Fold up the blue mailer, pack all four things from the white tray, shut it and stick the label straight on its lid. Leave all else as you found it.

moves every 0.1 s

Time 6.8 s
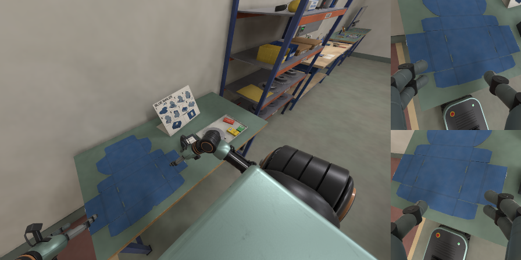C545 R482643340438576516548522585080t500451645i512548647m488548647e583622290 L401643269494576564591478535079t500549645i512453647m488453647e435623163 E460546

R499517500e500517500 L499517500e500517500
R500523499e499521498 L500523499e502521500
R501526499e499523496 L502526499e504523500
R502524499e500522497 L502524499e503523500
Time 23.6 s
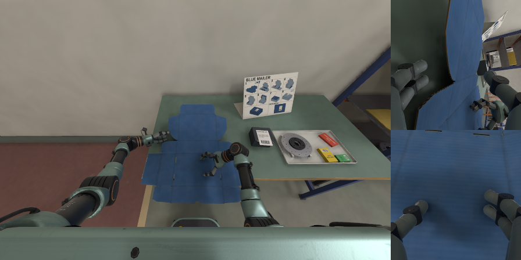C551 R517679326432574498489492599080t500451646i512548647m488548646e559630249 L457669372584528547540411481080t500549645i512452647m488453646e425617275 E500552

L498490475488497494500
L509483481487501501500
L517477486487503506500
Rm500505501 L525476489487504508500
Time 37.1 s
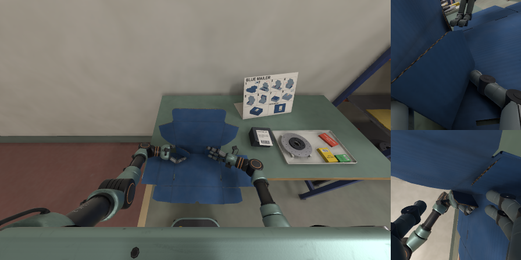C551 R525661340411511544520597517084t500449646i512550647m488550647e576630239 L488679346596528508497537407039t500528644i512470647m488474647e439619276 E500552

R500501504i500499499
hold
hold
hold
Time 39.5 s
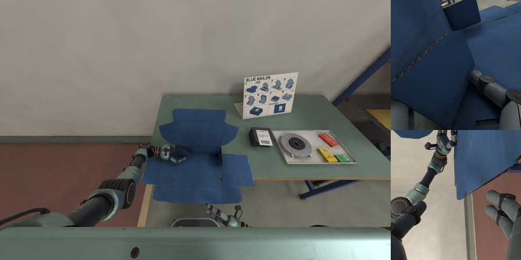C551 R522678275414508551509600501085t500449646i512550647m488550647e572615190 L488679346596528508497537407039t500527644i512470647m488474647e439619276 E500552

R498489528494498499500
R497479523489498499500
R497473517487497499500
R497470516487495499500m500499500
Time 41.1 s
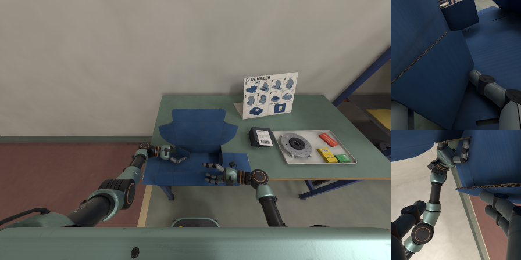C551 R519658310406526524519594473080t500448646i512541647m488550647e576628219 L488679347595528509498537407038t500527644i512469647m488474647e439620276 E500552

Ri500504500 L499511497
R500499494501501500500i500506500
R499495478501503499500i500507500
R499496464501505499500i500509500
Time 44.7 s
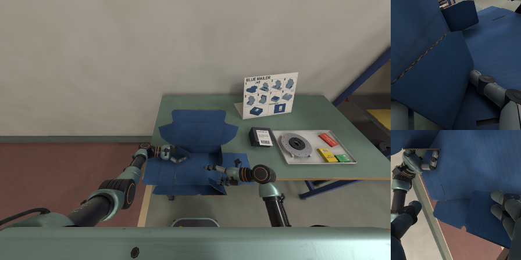C551 R530659308427565522560576476101t500441646i512558647m488561646e576627216 L488679346596528509497539408038t500527644i512469647m488474647e439620276 E500552

R539488513509498495500m500503500 L499511497504499503500
R540497502505505499500m500497500
R535504494500511504500
R523508491496516510500m500496500 L499511497503500502500
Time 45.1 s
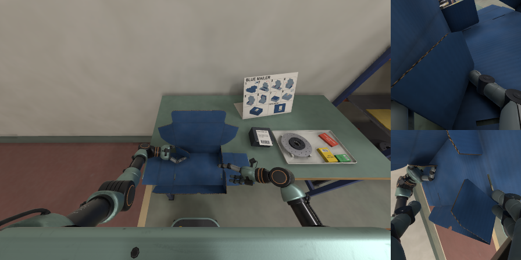C551 R545658309429563532557578474101t500441646i512558647m488560646e601619214 L488679346595528510497540408038t500526644i512469647m488474647e439620274 E500552

R513511490494519513500
R508511490494520514500
R508512490494521514500
R509512489493521514500
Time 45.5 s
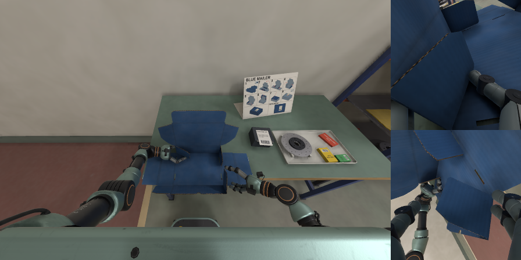C551 R549663304429552548529583453101t500441646i512558647m488558646e608610204 L488679346595528509497540409038t500526644i512469647m488474647e439620275 E500552

R510512489493520514500
R509514489494519515500
R508517488494518516500
R507518487494518517500
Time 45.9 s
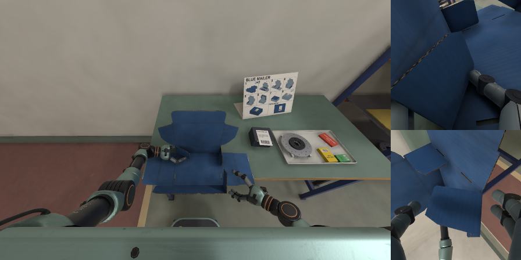C551 R553668300433543561499581442101t500441646i512558647m488558646e605607195 L488679346595528509497541409038t500526644i512469647m488474647e439620275 E500552

R508519487494518517500
R507520487494517518500
R507520488494516519500
R507520489495514520500
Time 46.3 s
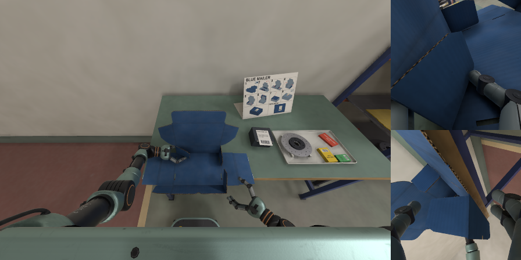C551 R557677293441530575459568440101t500441646i512558647m488558646e596608190 L488679346595528510497541409038t500526644i512469647m488474647e439620275 E500552

R508521490495513520500
R508521491495513520500
R508522492494513521500
R507522496494511521500
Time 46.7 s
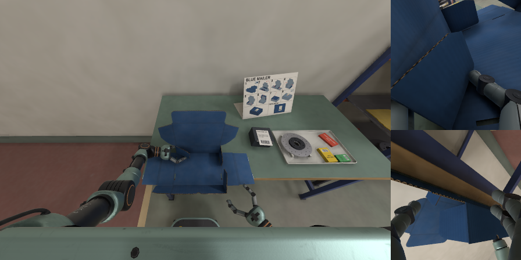C551 R561686289449519584430546446101t500441646i512558647m488558646e589612191 L488679346595528510497541409038t500526644i512469647m488474647e439620275 E500552

R507524499494510522500
R507524502494510523500
R505519508495508518500
R503507519497504509500
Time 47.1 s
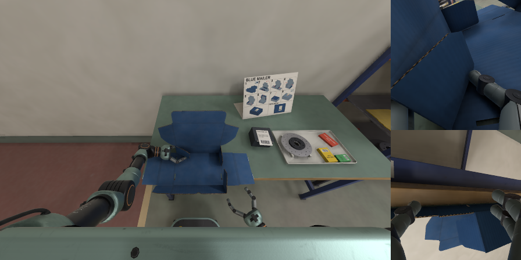C551 R564695292455512589414520454101t500441646i512558647m488558646e583619199 L488679346595528510497541409038t500526644i512469647m488474647e439620275 E500552

R500495524499500501500
R498486520501498495500
R497480513502497491500
R495476506502496487500
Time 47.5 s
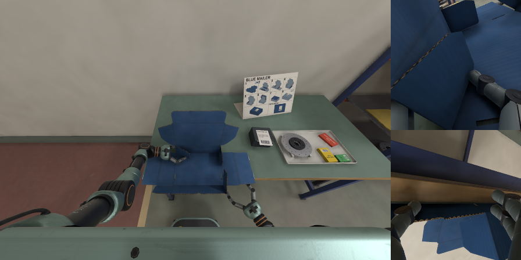C551 R563689298454513588416525452101t500441646i512558647m488558646e585619199 L488679346595528509497541409038t500526644i512469647m488474647e439620275 E500552

R493473501502495484500
R490472500503494481500
R487474500503493481500
R483476500502492481500t500501500
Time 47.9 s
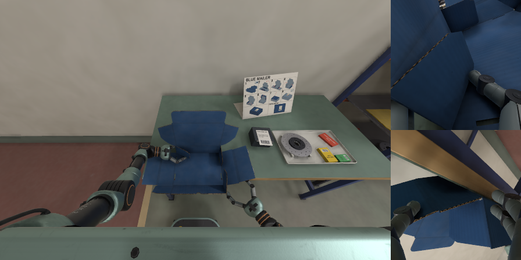C551 R558677298451524584433550446102t500439645i512558647m488558646e588612190 L488679346595528510497541409038t500526644i512469647m488474647e439620275 E500552

R479480500501492483500t500502500
R477483501499493487500
R477483505497493490500
R480483510496493492500t500503500
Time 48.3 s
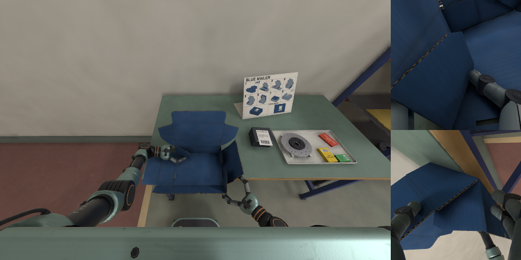C551 R549669299448535578449560439100t500441645i512558647m488558646e586609186 L488679346595528510497541409038t500526644i512469647m488474647e439620275 E500552

R483483514496492492500
R484482517496491491500
R485483518496490489500t500500501
R485485519496488487500
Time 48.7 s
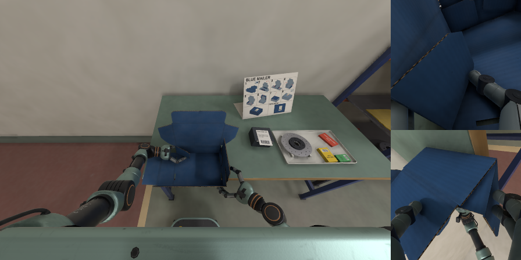C551 R542662305444546568467563430100t500442645i512559647m488559646e584612189 L488679346595528510497541409038t500526644i512469647m488474647e439620275 E500552

R485487519496486485500t500499501m500498501
R485493516494484484500i500498500
R486499511491482485500i500496501
R488502509488481486500i500494501
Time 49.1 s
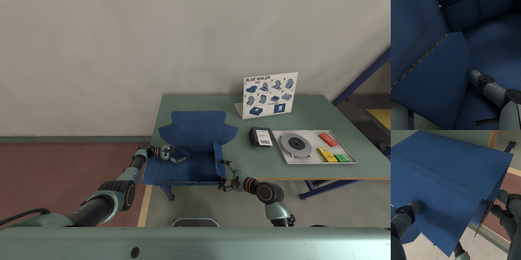C551 R536660309442565549499559420103t500441646i512563646m488558647e578621200 L488679346595528510497541409038t500526644i512469647m488474647e439620275 E500552

R491504509486481488500t500503500i500495501m500498500
R492508509483482492500t500506500i500493501m500496500
R493511507482485495500
R495508505488490497500t500505501i500493502m500497501
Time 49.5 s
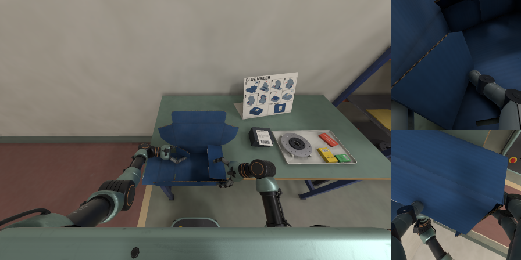C551 R533663311442579520523539411096t500445646i512561646m488555647e571629220 L488679346595528510497541409038t500526644i512469647m488474647e439620275 E500552

Rt500505501i500492502m500496501
Rm500497500
Rt500501500i500495501m500499500
Rt500500499m500502500
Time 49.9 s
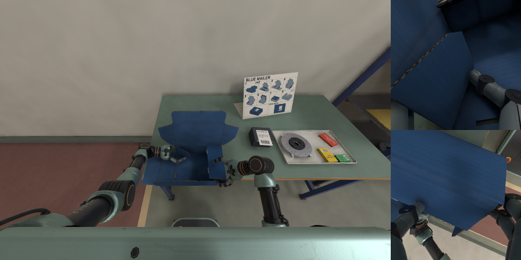C551 R533663311442580518525538411093t500446646i512560647m488552647e570629223 L488679346595528510497541409038t500526644i512469647m488474647e439620275 E500552

R502503497502495497500t500499500i500497501m500503500
R508505492505489493500t500496500i500499500m500505499
R510506492507485491500t500495500i500501500m500506499
R510505497509482491500m500506499
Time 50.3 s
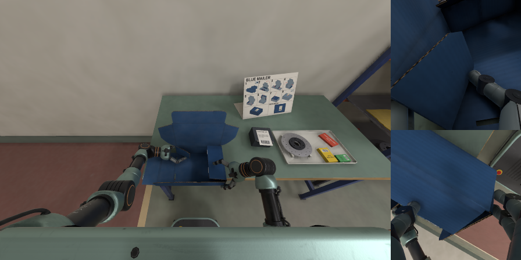C551 R537664308448584516542542419103t500439645i512560647m488557647e571629221 L488679346595528510497541409038t500526644i512469647m488474647e439620275 E500552

R508504504510481493500t500499500
R506503507510481494500
R505502509509481494500
R504501510509480494500
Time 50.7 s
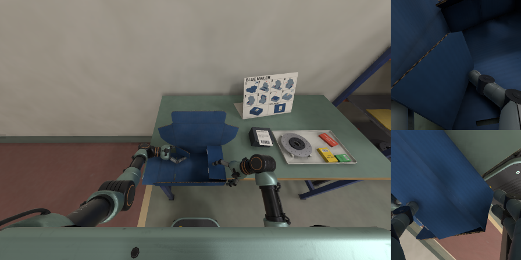C551 R540665311451586515566548442105t500438645i512560647m488560646e572630224 L488679346595528510497541409038t500526644i512469647m488474647e439620274 E500552

R504501512510480495500t500502500
R503502513509481496500
R502502515508480497500
R501502516507480497500
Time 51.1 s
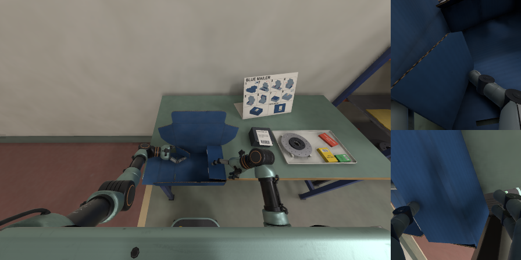C551 R541665317451586512582550472104t500439645i512560647m488560646e573630231 L488679346595528510497541409038t500526644i512469647m488474647e439620275 E500552

R500502517506479497500
R500502516505480497500
R500502512504486498500
R500502506502494499500t500501501
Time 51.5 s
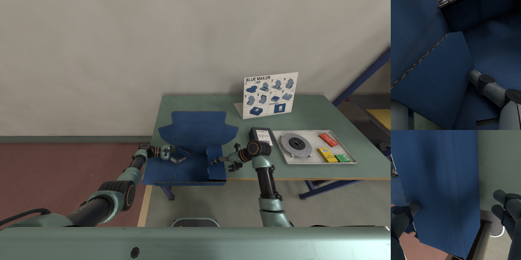C551 R541666321451587506587549495104t500439645i512560647m488560646e572630240 L488679346596528509497540409038t500526644i512469647m488474647e439620274 E500552

R499501502t500501501
hold
hold
R502501500 L501511498 B500501501
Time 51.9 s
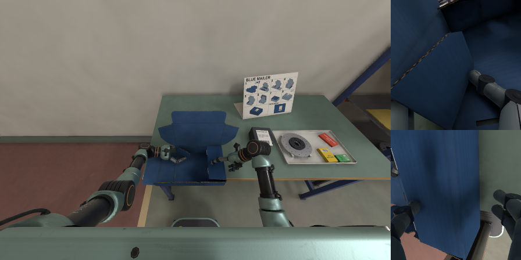C551 R541666322451587506587549496104t500439646i512560647m488560646e572630241 L488679346595528509497541409038t500526644i512469647m488474647e439620274 E500552

R507501499500501499500 L507511497 B501503504
R513501496500502499500 L514511497503501502500 B502506509
R519501494499503500500 L521511496502503502500 B503509514
R522501493499504500500 L526511496502503502500 B503511517
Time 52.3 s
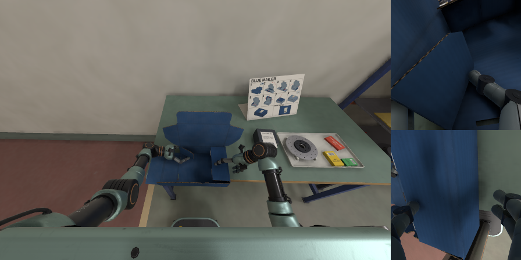C551 R547666320452587508587549493105t500438646i512560647m488560646e580630238 L495679346596528506494540409038t500526644i512469647m488474647e443620276 E500552

R523501493500503499500 L526511496503503502500 B503511517
R521501493500503499500 L524511495503503502500 B503510516
R517500494500503500500 L519511495 B503508513
R511501496 L512511496502501502500 B502506509
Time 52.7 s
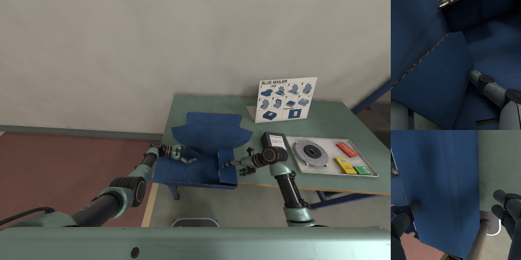C551 R556666316452587510587548490104t500439646i512560647m488560646e592626233 L505679345596528503491540409038t500526644i512469647m488474647e448619277 E500552

R505501499
Rt500501500
L498511498
hold
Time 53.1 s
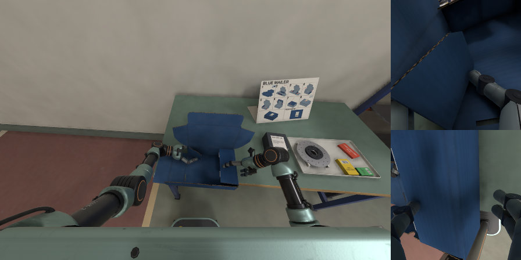C551 R556666316452587510587549490104t500439646i512560647m488560646e594626233 L506679345596528502490540409038t500526644i512469647m488474647e448618278 E500552

hold
R499502495497497498500t500505500i500496500m500494500 L500500501500500500500
R498504489495494495500
R498504491497495495500i500496500m500494500 L500501500
